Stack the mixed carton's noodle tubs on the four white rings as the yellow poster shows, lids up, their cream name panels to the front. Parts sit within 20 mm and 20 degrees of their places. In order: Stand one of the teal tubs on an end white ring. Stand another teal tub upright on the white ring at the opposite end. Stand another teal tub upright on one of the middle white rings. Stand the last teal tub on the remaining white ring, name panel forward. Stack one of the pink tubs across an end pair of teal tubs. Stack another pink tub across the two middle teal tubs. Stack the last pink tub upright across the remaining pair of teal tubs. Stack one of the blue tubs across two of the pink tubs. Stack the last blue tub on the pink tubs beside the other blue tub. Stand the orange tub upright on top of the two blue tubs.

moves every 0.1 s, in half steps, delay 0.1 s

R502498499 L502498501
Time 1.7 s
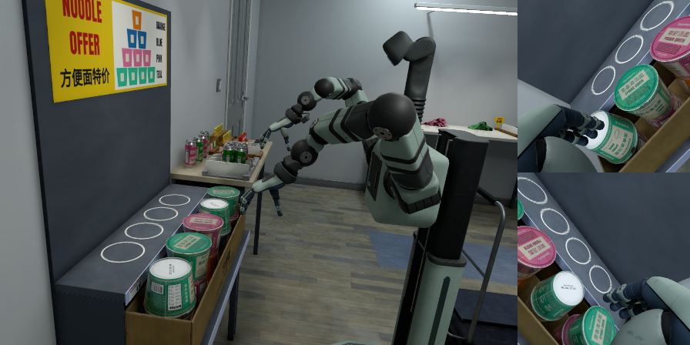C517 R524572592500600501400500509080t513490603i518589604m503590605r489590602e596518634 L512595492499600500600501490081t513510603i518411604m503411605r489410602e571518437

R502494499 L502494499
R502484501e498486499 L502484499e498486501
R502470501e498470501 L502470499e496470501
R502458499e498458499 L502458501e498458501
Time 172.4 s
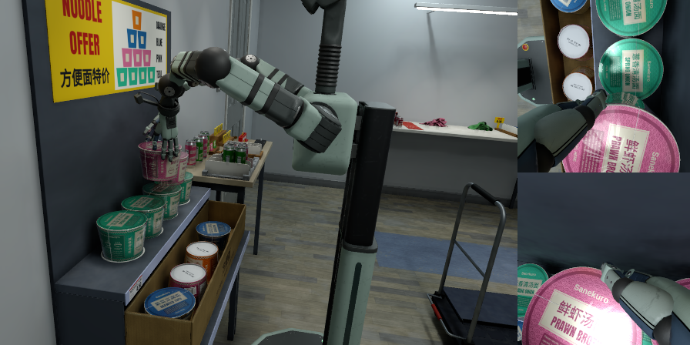C517 R426565568533552421433571519023t550579570i527611591m504619596r482609594e496504622 L425563554447549569458414529027t550421570i527387590m505376591r482386589e479502478

R476558495498474499500 L478556510503474503500
R494550494498484499500 L488548507r501507506
R506542494 L494538505503494503500i500499498
R512530493 L499526504
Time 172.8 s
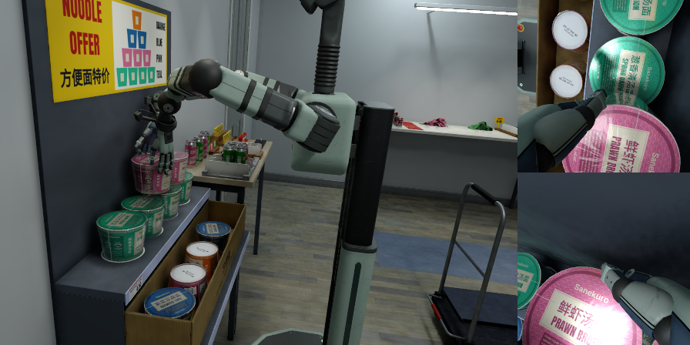C517 R419577569547552429430571506023t550579570i527611591m504619596r482609594e487517612 L420575555436549559453414521027t550421570i527387590m505376592r482386589e476509482

R512520493 L499516502i500497497m500497497
R508508494t502499501i499499501m500500499r501500500 L500506500t502501501i501496496m500497496r501504503
R506502495t505497502i500504497m500505496r500506495 L501500498t505503502i501495495m500496496r500499499
R505500497t506496502i501507494m500508493r499510491 L506498494501498502500t507505502i501496495m500498498r500495495
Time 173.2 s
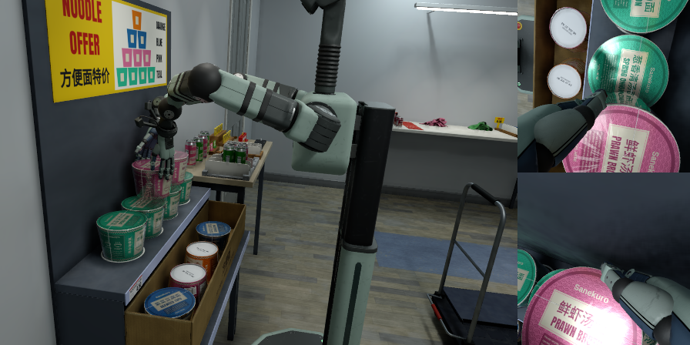C517 R419582569547552429430571506024t551578571i527611590m504619595r483610593e487520611 L421580555436549559453414520029t551422571i528386588m505375590r481386589e475511481

R502498501499498498500t505496502i501506494m500507494r499509491 L511498491m500498498
R501496502i501504495 L513496491
R501496502i501502498r499502498 L511496493i500498497
hold
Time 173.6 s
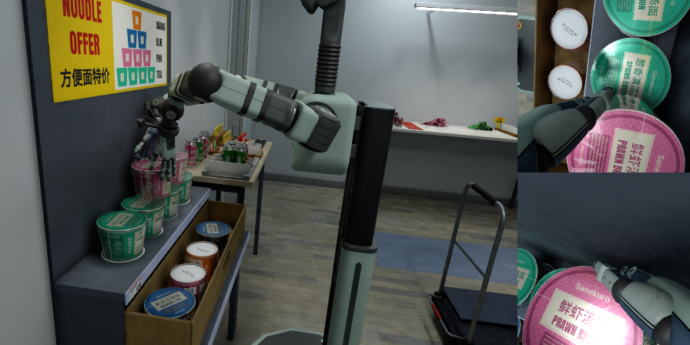C517 R418582569548551429431572505036t557574573i528618584m504627589r482620584e486522610 L422579553435548559454413520035t557426572i528384587m505373588r481381585e475511479

hold
Ri500499501
hold
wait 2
R507498498 L504498499
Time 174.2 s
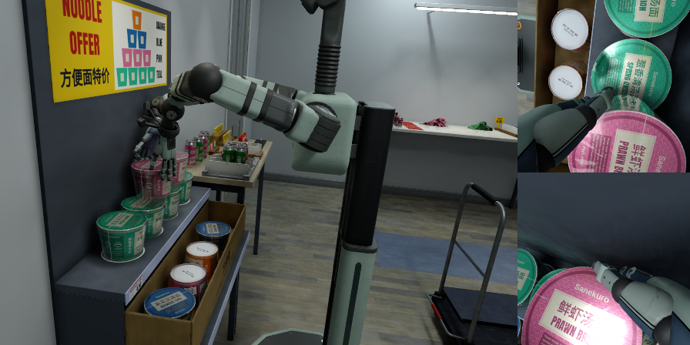C517 R418582569548551429431572505036t557574573i528618584m504627588r481620584e486522610 L422579553435548559454413520035t558426573i528384587m505373588r481381584e475511479

hold
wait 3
L502500499
R506498500
hold
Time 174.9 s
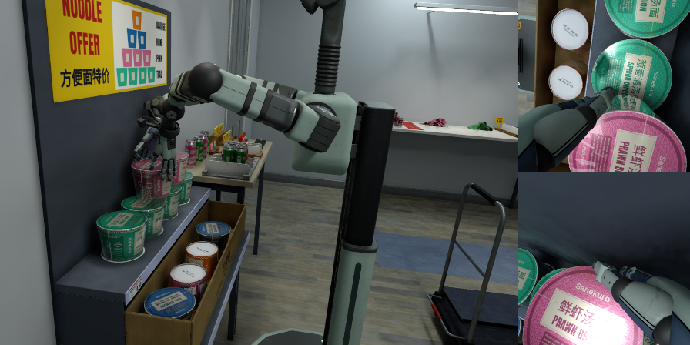C517 R418582569548551429431572505036t557574573i528618584m504627588r481620584e486522610 L422579553435548559454413520035t558426573i528384587m505373588r481381584e475511478

hold
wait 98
R502478501 L504478499
R501458502502502501500 L505456497499500502500
R506438500502506501500 L506438495499502502500
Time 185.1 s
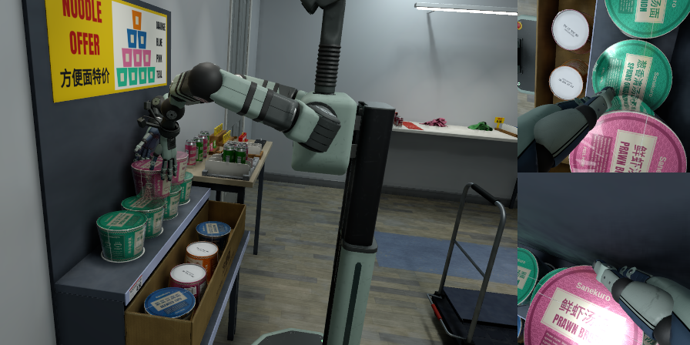C517 R418580569548551429431572505036t557574573i528618584m504627588r481620584e486521610 L422578553435548559454413520035t558426573i528384587m505373588r481381584e476510478

R513432498502510499500 L506432494500508500500
R518444495503520497500 L505444491500520500500
R524464491502530494500 L504464487498530499500
R527480487502536494500 L503480484498534501500
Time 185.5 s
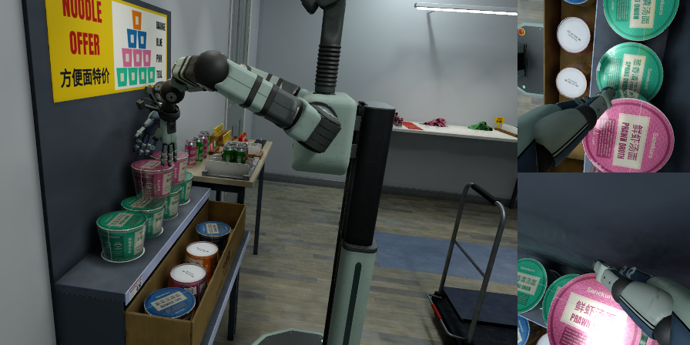C517 R419568568544552427432572510036t557574573i528618584m504627588r481620584e490510612 L423566552437548562455413522035t558426573i528384587m505373588r481381584e479504477

R527488485504538495500 L505490485498534501500
R528492484502538492500 L507496483498534501500
R531496480502538492500 L510498482497534503500
R534498479503536490500 L512498483499534504500
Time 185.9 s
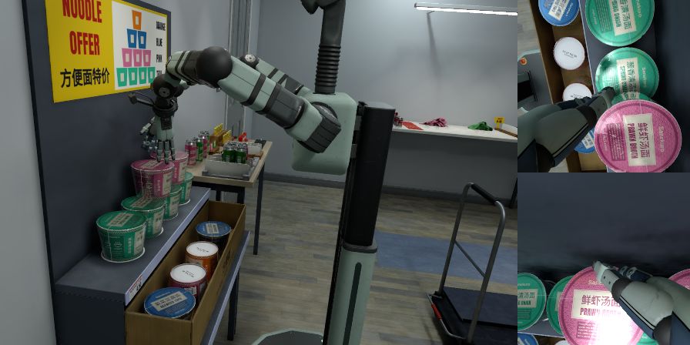C517 R425564565523552418442575531036t557574573i528618584m504627588r481620584e495503620 L424563549456549575464414536035t558426573i528384587m505373588r481381584e480502474

R534498477503536490500 L515500484499532504500
R535500473501536490500 L520502481498532506500
R539500468500536487500 L525502479496532507500
R543500461500534485500 L535504473496528507500
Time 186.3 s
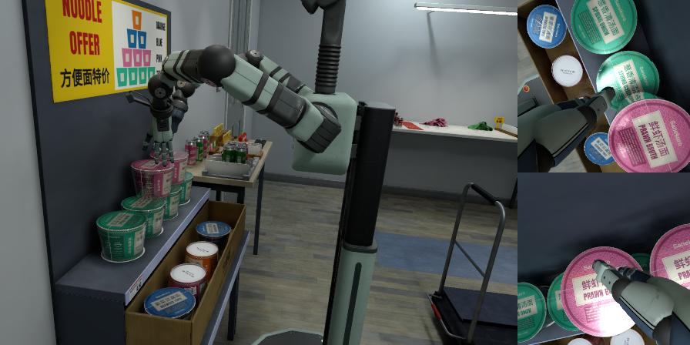C517 R431564560504552415458578546036t557574573i528618584m504627588r481620584e499499623 L427563545474549583477413544035t558426573i528384587m505373588r481381584e482501471

R547504456500532481500 L543508469498524508500
R548518452497528476500 L549522465498520508500
R548536452496526472500 L552536461496518505500
R543552457496526472500e472536477 L547552464496516501500e503528463
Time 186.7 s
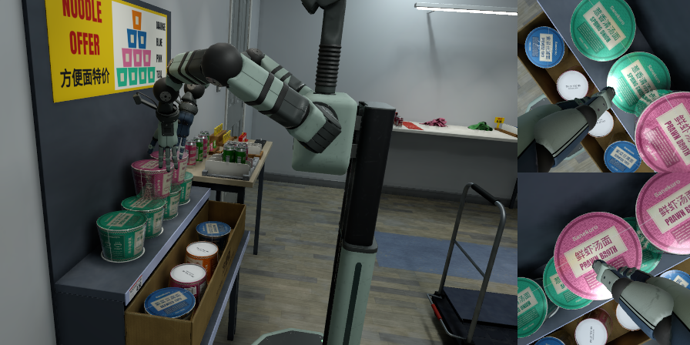C517 R440566551490552415481583553036t557574573i528618584m504627588r481620584e498498620 L436565539487550585491414550035t558426573i528384587m505373588r481381584e486500463

R537562461498526472500 L538564472497518497500
R530568471497524476500 L527570479499518498500
R523572480497520482500 L522572484499516498500
R516582490499512489500 L515582492499510498500
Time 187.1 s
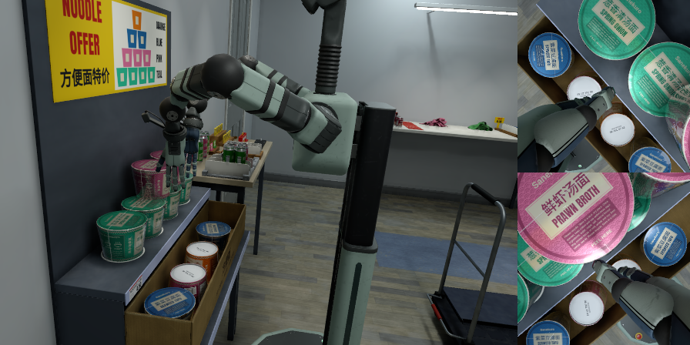C517 R447579542485553416508585552036t557574573i528618584m504627588r481620584e492506616 L444579532499552585497415552035t558426573i528384587m505373588r481381584e486507456

R509592497499506496500 L509592499
R504598501 L504598501
R501596502 L502596501
R501578502 L502578501500500500500
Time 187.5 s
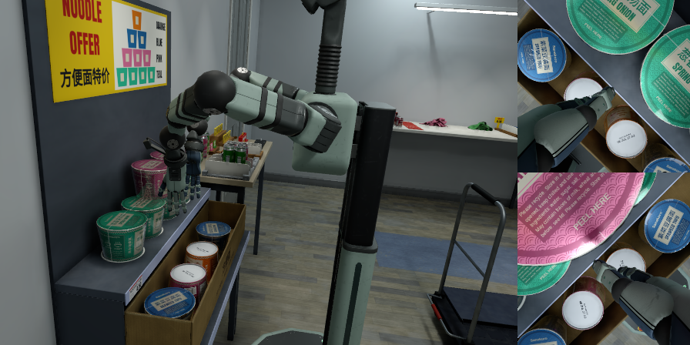C517 R448599540482553417515585551036t557574573i528618584m504627588r481620584e488518614 L446598530503553585498415553035t558426573i528384587m505373588r481381584e482516457

R504556501 L502554501
R504528501 L504528501
hold
hold
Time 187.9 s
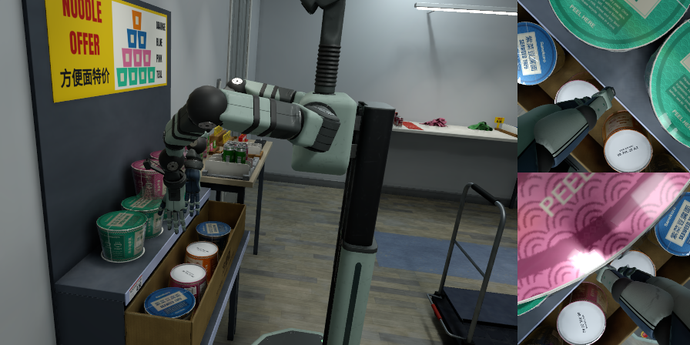C517 R448612540482553417515585551036t557574573i528618584m504627588r481620584e486526612 L446611530504552585498415552035t558426573i528384587m505373588r481381584e479523458

hold
L502498501
hold
R501498502
R501498502 L501498502
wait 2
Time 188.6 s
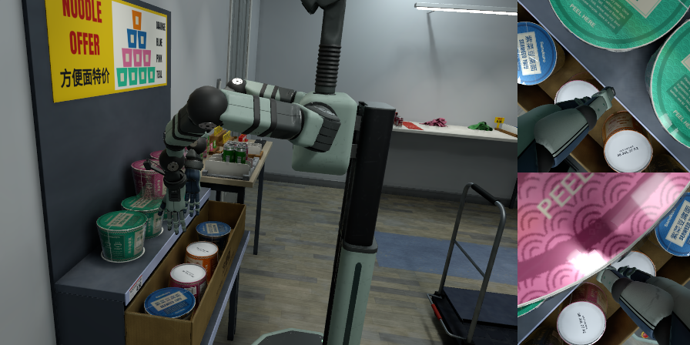C517 R448612541482553417515585551036t557574573i528618584m504627588r481620584e486526612 L446611530503553585498415553035t558426573i528384587m505373588r481381584e479523459

L502498501
hold
R502498501
B499502500
B493511500
B485524500
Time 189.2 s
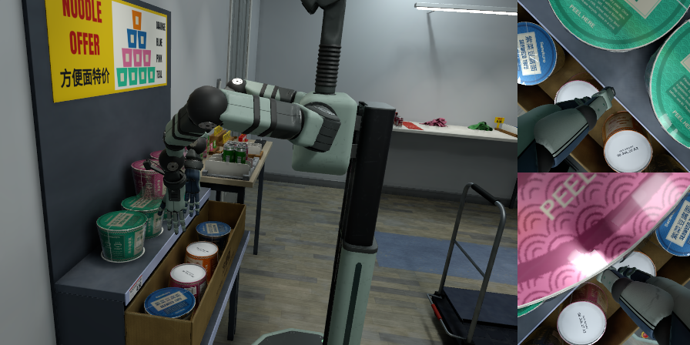C517 R448612540482553417515585551036t557574573i528618584m504627588r481620584e486526612 L446611530503553585498415553035t558426573i528384587m505373588r481381584e479523458

B478535499
B476540499
B478537499
B484526500
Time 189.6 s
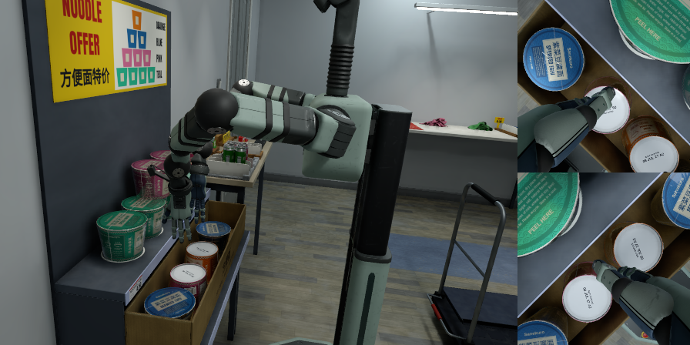C517 R456611524482553417515585551036t557574573i528618584m504627588r481620584e492525598 L454611514503552585499415552035t558426573i528384587m505373588r481381584e485522444

B493511500
hold
hold
hold
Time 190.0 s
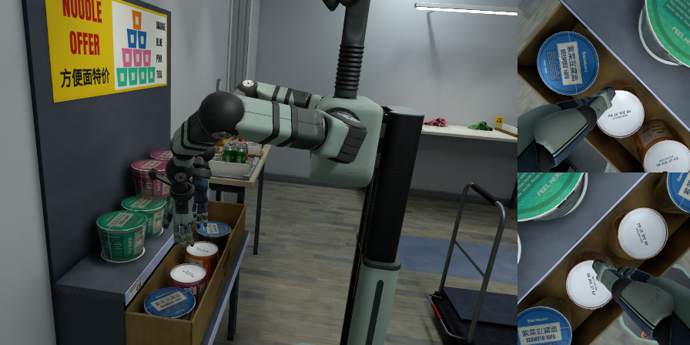C517 R457612520482553417515585551036t557574573i528618584m504627588r481620584e496526591 L456611510504553585498415553035t558426573i528384587m505373588r481381584e488523438

hold
hold
hold
hold
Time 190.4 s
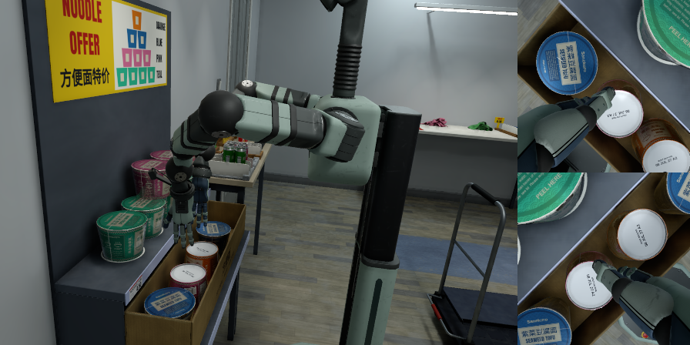C517 R458611519482553417515585551036t557574573i528618584m504627588r481620584e495526591 L456611509503552585499415552035t558426573i528384587m505373588r481381584e488523437

hold
hold
hold
hold
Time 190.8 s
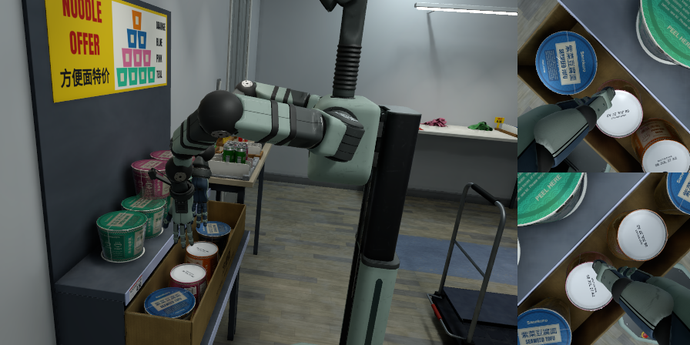C517 R458612520482553417515585551036t557574573i528618584m504627588r481620584e496526591 L456611510504553585498415553035t558426573i528384587m505373588r481381584e488523438

hold
hold
hold
hold
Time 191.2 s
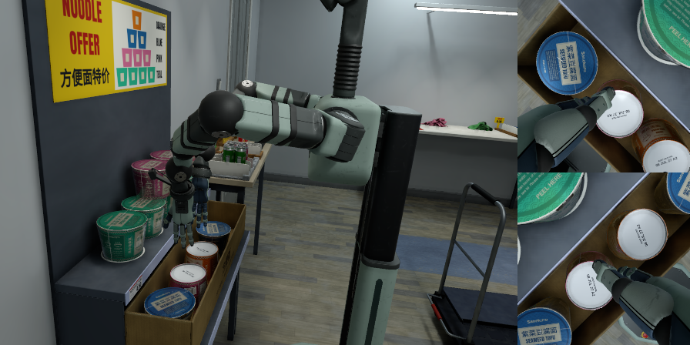C517 R458611519482553417515585551036t557574573i528618584m504627588r481620584e496526591 L456611509504552585499415553035t558426573i528384587m505373588r481381584e488523437

hold
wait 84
R502502501 L502502501
R504518501 L504518501
R506540502 L506538502
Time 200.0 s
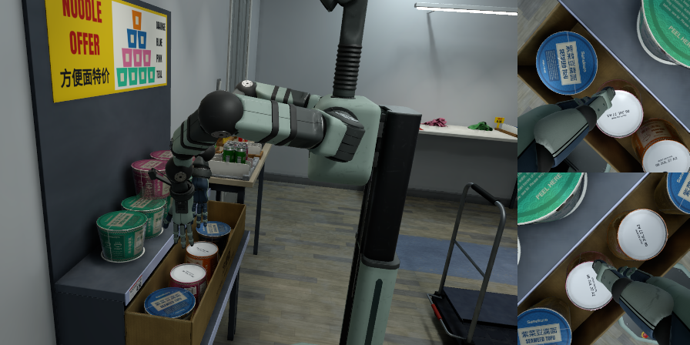C517 R458611519482553417515585551036t557574573i528618584m504627588r481620584e495526591 L456611509504552585498415553035t558426573i528384587m505373588r481381584e488523437

R503564503 L503562503
R500582506 L499582504
R500590508 L499590504
R501586509 L499586504
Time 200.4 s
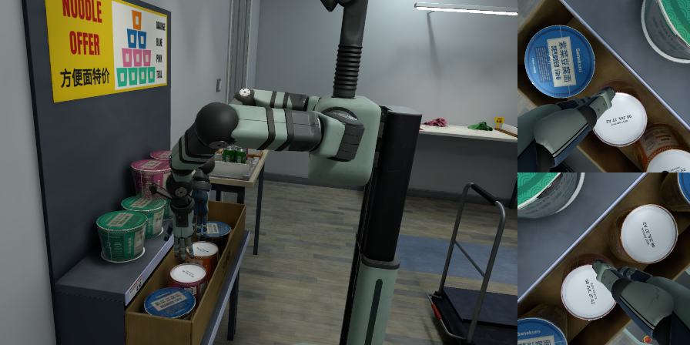C517 R458625520482553417515585551036t557574573i528618584m504627588r481620584e494534588 L456624510504553585498415553035t558426573i528384587m505373588r481381584e486530441

R503574505499500502500 L501574502
R503562503 L502562501
R503552503 L502552501
R502546501 L504546501
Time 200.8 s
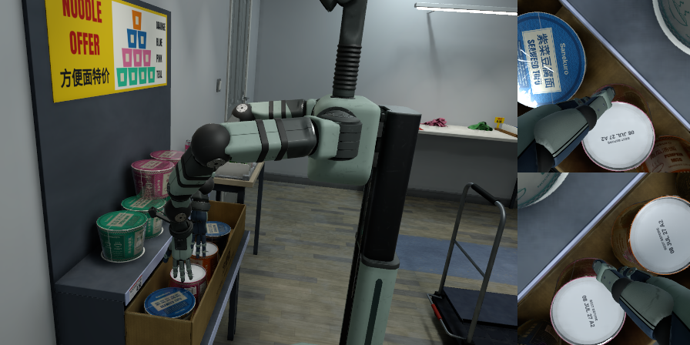C517 R458642521482553417515585551036t557574573i528618584m504627588r481620584e495546585 L455641510504552585499415552035t558426573i528384587m505373588r481381584e484541446

R502542501 L502544501
R502540501500498500500 L502542501498500499500
R500530500500496500500 L502530501498504499500
R499516496499492502500 L501516502500508500500
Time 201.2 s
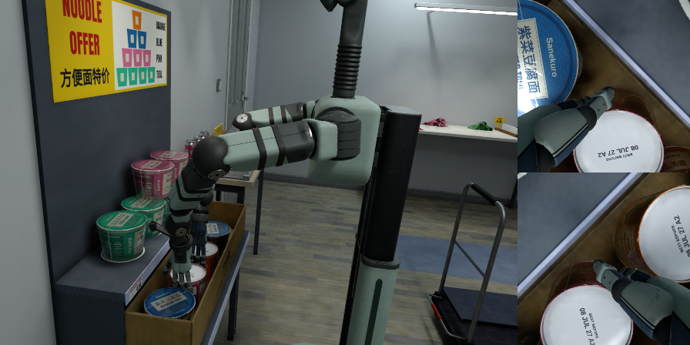C517 R457650521482553417515585551036t557574573i528618584m504627588r481620584e496554582 L455650510504552585499415553035t558426573i528384587m505373588r481381584e483549449

R500506494499490502500 L498506506500510500500
R498500493500490500500m500502497r500502498 L498500506500510500500i500496496m500498497r500501501
R499498491500492500500i499497503m500499501r500499501 L500498506500508500500i500499499m500501501r501504504
R500498492500494500500i499494506m500496504r501496504 L502498507500506500500i500502502m500504504r501508507
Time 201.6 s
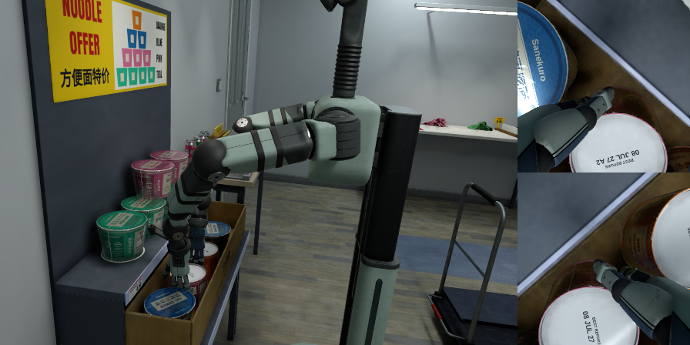C517 R457654520488553416511585552036t557574573i528618584m504627588r481620584e496556578 L455653511510553584502415553036t558426573i528384586m505373588r481381584e483550452

R500498492i499491508m500494505r501493506 L503498505i499507506m500506505r501510509
R500498492500498500500i498488509m500505494r501494505 L503498505i499507506m500495494r502514510
Ri498486509r500499500 L502496507i499509506r500500501
Ri500502498m500505495r499506493 L501496509502502501500i500499499m500494494r500499499
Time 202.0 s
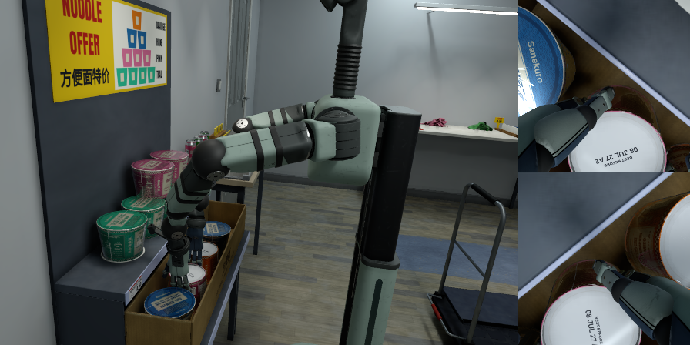C517 R456654519491554416510584553031t557574573i527611591m505624591r482613591e496556576 L455654511512553584503416554032t558426573i527388590m505376592r482388592e483550453

Rt499501499i500502498m500501498r499505494 Li500499499m500498497r501501500
R504494495t497502499i499501499m500499501r500504496 L504494507t498498500i500501501m500501501r501505503
R503488497t497503499i499497503m500498502 L505488506t496497499i499503503m500502503r501505503
R502480499t496503499i498495504m500496504 L503480505r501504502
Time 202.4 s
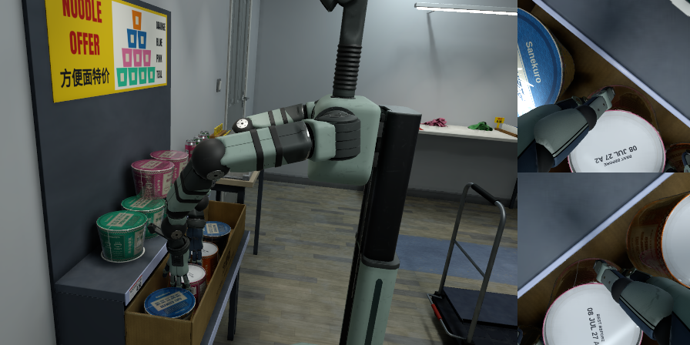C517 R456654518491553416510584553033t556575572i528613588m505628587r481616588e496556576 L455653512513554583504416554034t557426573i527387589m505372587r482388592e483550454

R503474497t496502499 L500474506t498499499i499503503m500504503r501502501
R503474497t498501499m500496504 L502474507t498499499i500503502r501502501
R504482495t498501499i498495504m500496504r500501499 L502482507t497498499
Lt497498499r502502501
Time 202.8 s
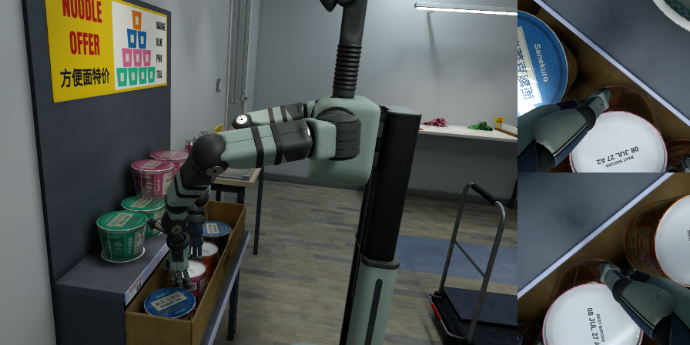C517 R456650518491554416510584553028t552578571i528612589m505626589r482616588e495553578 L455649511513554583504416554028t554424571i527390591m505377592r482390593e482547452

Rt498501499 Lt497498499i499503502r502501500
Rr500501499 Lr502501500
Rr500501498 Li499503502r502501500
Li499503502m499498498r502501500
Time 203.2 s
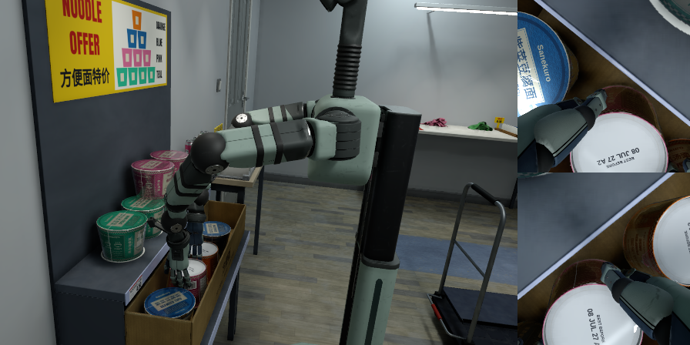C517 R456649518491554416510584553027t550579570i528612590m504625590r482616588e495552578 L455649511513554583504416554024t550421570i527391592m505378593r482390594e482546452

Ri498495504m501497503 Lr502501500
Li499504502r502501500
Lr502501500
Li499504503m500499498r502501500
Li498505504r502501500
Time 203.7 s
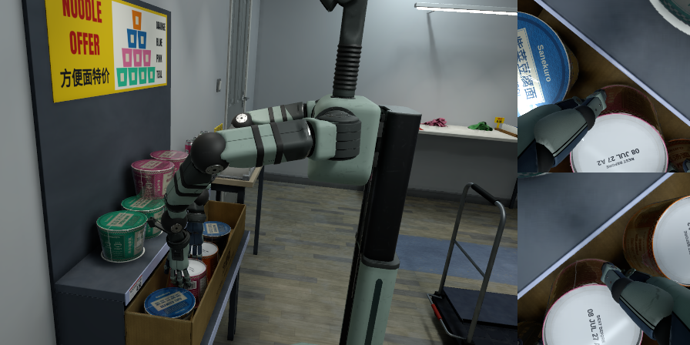C517 R456649518491554416510584553027t550579570i528612590m505625590r482615589e495552578 L455649511513554583504416554024t550421570i527392592m504377593r482390594e482546452

Lr502501500
Li498506504r502501500
Rm500498502 Lr502501500
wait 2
Li498504503
R502486494i498494504 L503486509
R502466494 L503466509504500501500m500498498
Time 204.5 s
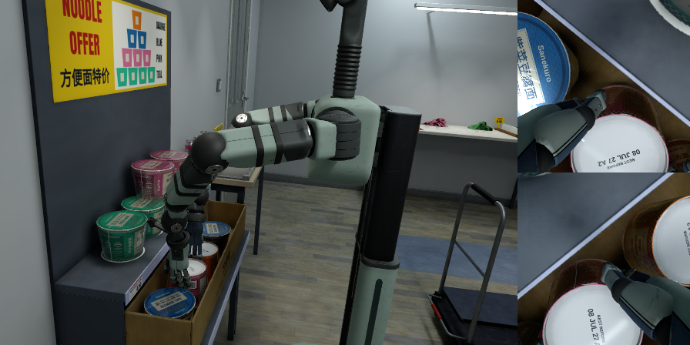C517 R456649518491554416510584553027t549579570i528612590m505625590r482615589e495552578 L455649511513554583504416554023t550421570i527393593m504378594r482391594e482546452

R502442494r501502498 L503442509r502500499
R504416493i498494505 L503418509r502500499
R504400493i498494505 L503400509r502500499
R502394494m500498502 L503394509r502501500e510438476
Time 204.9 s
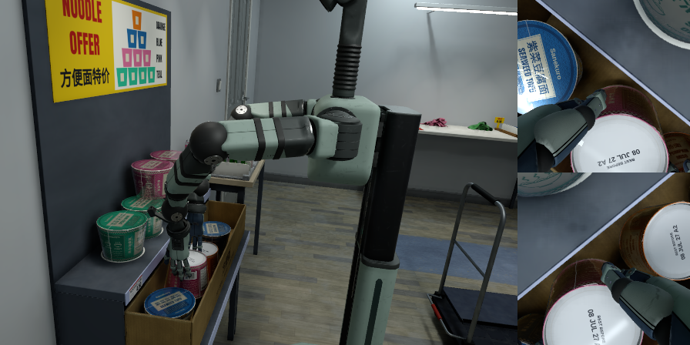C517 R456639518491554416510584553027t549579570i528612589m505625590r482616589e494544581 L455638511512554583504416554024t550421570i527392593m504378593r482391594e483538449

R502394494i498493505r500501498 L503394509r502501500e513444472
R502396494 L503394509r502501500e515444477
R502394494 L502394507504500501500r502500500
R503392490498498506500 L502394507506500506500
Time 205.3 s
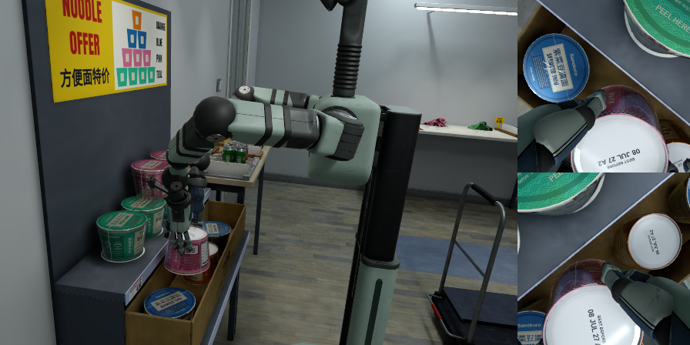C517 R456617518490554416510584553027t550579570i527611590m505625590r482615589e494528586 L455616511512554583504416554024t550421570i527392593m504378593r482391594e485524443

R500388487500498515500 L501390504508500515500
R498388485502496521500 L502390501508500521500
R497388482503496526500m501499501 L499392498511498526500m500499498r502501500
R495396482504496528500 L497400497512498529500r502501500
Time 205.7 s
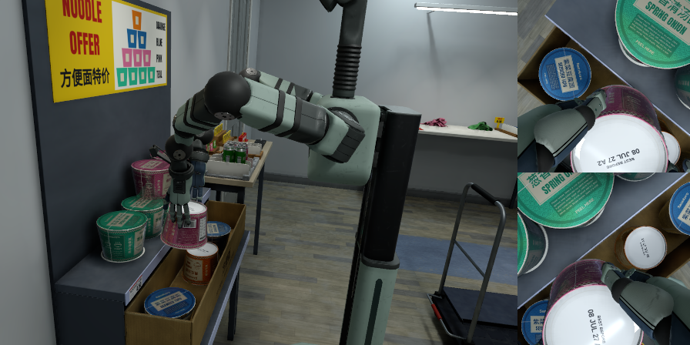C517 R455595517486555418502583555027t550579570i527611590m505625590r482615589e498513588 L454594510507553585511415552024t550421570i527392593m504377593r482391594e492512436

R493416481506494529500i498493505 L495420496511498531500r502501500
R491442481506494533500m500499501 L491444495513496533500i498505503r502501500
R489464480506494535500 L489466495514496536500r502501500
R487476479506494535500 L487478494514496538500r502501500
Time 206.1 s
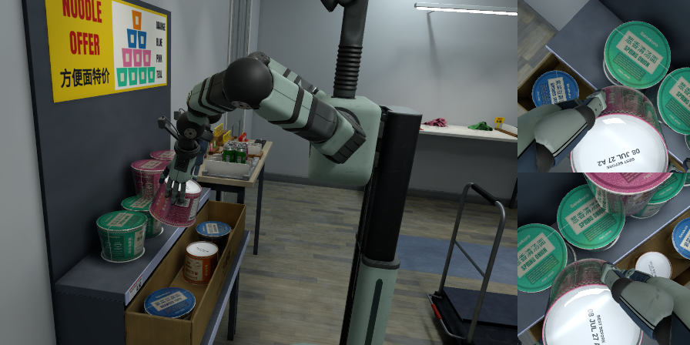C517 R453578515477556421482578560027t550579570i528611590m505625590r482615589e503500586 L452578508493548588528417547023t550421570i526392593m504378594r482391594e501507427

R486480479505494537500 L485482495514496538500r502501500
R486482479507494538500 L485484495514498538500r502500500
R487484479507492538500e498500472 L485484495514498538500
R487486479506492535500 L487486496515496538500
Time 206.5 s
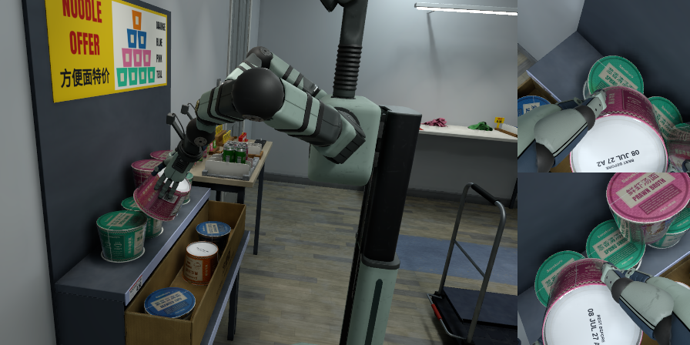C517 R449574512466555423463567564027t550579570i528612590m505625590r482615589e505497580 L449574505480539590546422543023t550421570i526393593m504378594r482391594e506511419

R487490479506492535500i498492506 L486488498515496538500
R489492480508494536500 L485490500514498538500r503501500
R491496481507494538500m501499501 L487492500514498538500r503501500
R491500483507492538500 L489496501515498538500r503501500
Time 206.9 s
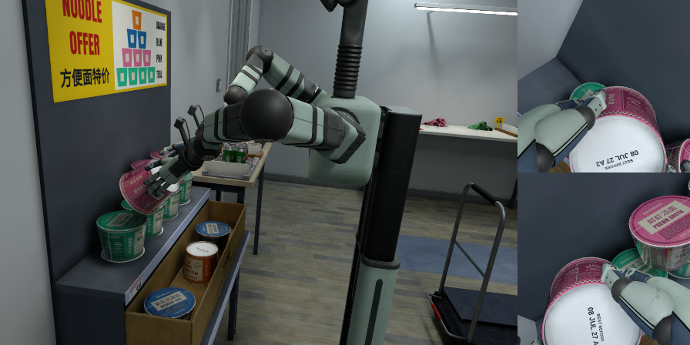C517 R445572509454550427443547568027t550579570i528612589m505626590r482615589e505496573 L444572502468523592566435539023t550421570i526392593m504378593r482390594e510520412

R491510483508492536500 L489504501515498538500r503501500
R493520483508492536500 L487516502515498538500m500499498r503501500
R492530485508490536500e480548463 L487526502515498538500r503501500
R492536485508490536500i498490507e471566479 L487530502515498540500m499499498r503502501
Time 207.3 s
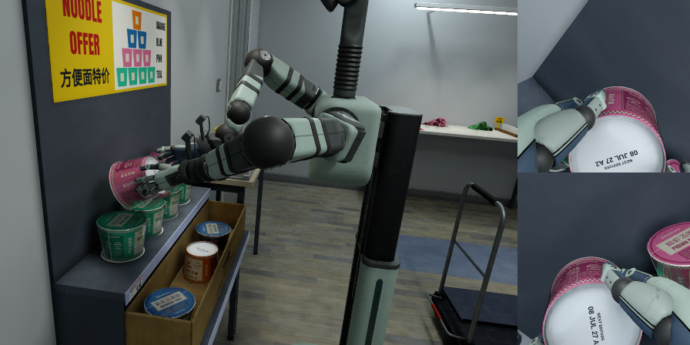C517 R442573507444542429431524568028t550579570i528613589m505626589r482616589e503500564 L441574500461506592579451537024t550421570i526392593m504378593r482390593e510531410

R491540487506492535500e467580490 L486534504513498540500r503502501e462580536
R493546489508492536500e473584492 L488540505513498540500r503502501
R493550489508492534500e482576484 L488544505514498538500r503502501
R493550489508492534500i498491507m500499501e492566472 L486546504514498538500r503502501
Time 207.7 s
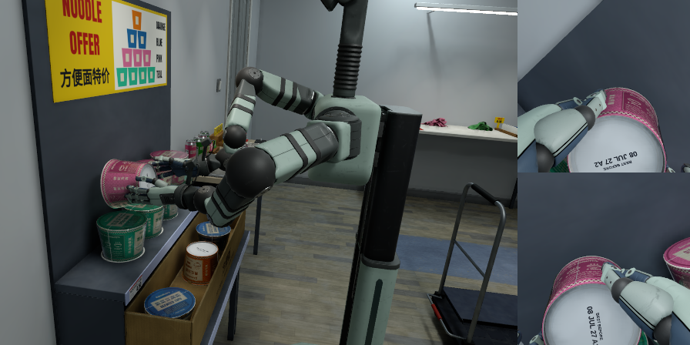C517 R438581506437532429425499566028t550579570i528612589m505626589r482615589e497516561 L437583499458488590588471538024t550421570i526392593m503378594r481390593e504547416

R495548490509492532500e497558461 L488544507514498536500i499504503r503502501
R496548493506492527500e504552459 L491544508510500530500r503502501e493586556
R498546493503494518500e506546466 L497542510506502521500r503502500e508574542
R502542494e505538476 L501538509e515558527
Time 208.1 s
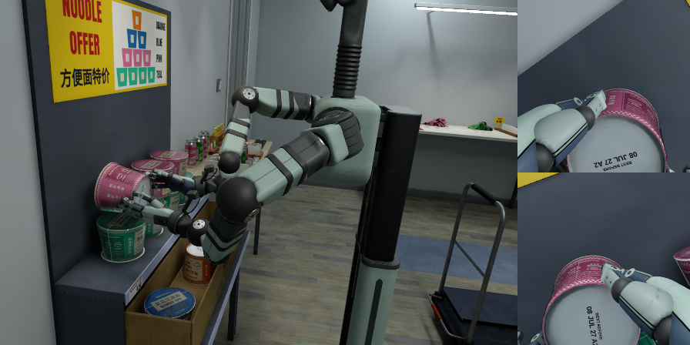C517 R435592505433522429425477563028t550579570i528612589m505626589r482615589e496529556 L434593498460472587592489539024t550421570i526392593m503378594r481390593e500564428

R506534495e505528485 L504528507i499505503r503501500e511540518
R506526495e503520490 L505518510r503501500e506526514
R505516497t501500500i499493505r499503496e502510492 L503508509501502502500i499504502m500496496r502499499
R506508502t504498501i499498502m500499500r499504496e502502494 L502504507t503502501i500498499m501495495r501496497
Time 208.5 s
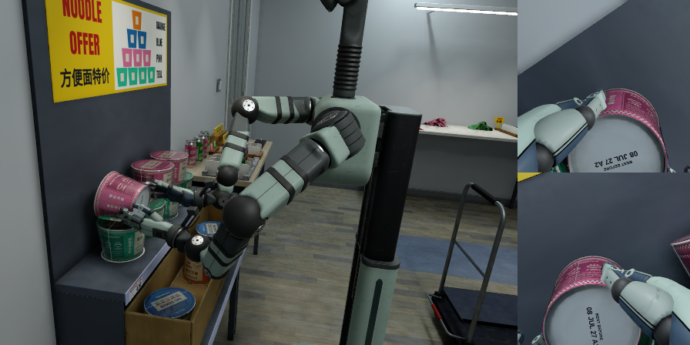C517 R435599505433520429426474562028t550579570i528612589m505626589r482616589e496536554 L434600498461469587592492539024t550421570i526392593m503378594r482390593e503573431

R505502504t506496502i499504497m500500499e499496498 L501502502t506504502i501492494r500493494
R503496509t507496502i499506494m499501499 L501500498t506504502i501490492m501497496r498490489
R502492513i499505494 L500498492t505504502i501492492r498493493
R504494514t503498501 L502498492i501496496
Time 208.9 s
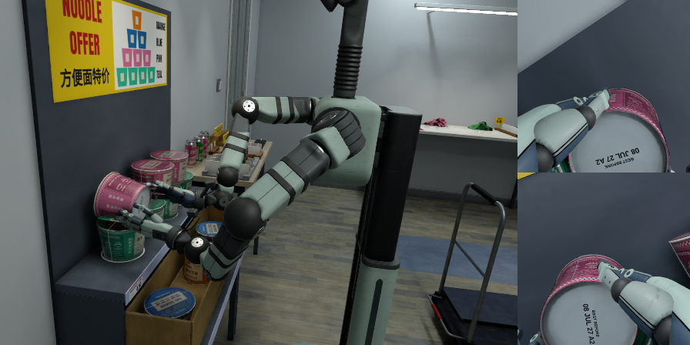C517 R436599506434520428425475562033t555576572i528616586m505626588r481619585e496536555 L434601498462468587592493538032t555424572i527385588m504374589r482384588e503574432

R505494510r500500499 L501498496
hold
hold
hold
